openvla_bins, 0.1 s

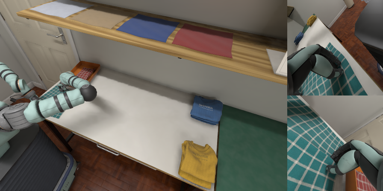R -599 -30 1111, -5 66 75, -87 -40 29, 18, tips 13 21 105, 17 52 105, 4 52 105. L -678 98 989, -3 68 73, -93 -30 23, 9, tips 13 -24 104, 18 -47 105, 3 -46 105. Base. Camera 1641, 5 -67 -74

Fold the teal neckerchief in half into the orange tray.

128 128 128 128 128 128 27 128 128 128 128 127 128 128 126 128 128 128 128 128 128 128 3 128 128 128 128 128 128 128 128 128 128 128 128
